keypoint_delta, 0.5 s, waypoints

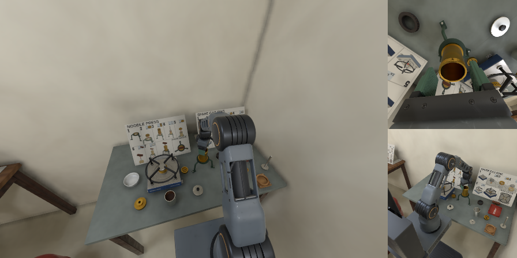R 62 613 549, 0 100 -1, -35 -1 -94, 68. Base. Camera 803, 0 64 77, 100 0 0

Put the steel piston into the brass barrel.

R590485488488498485528501523 B500500500
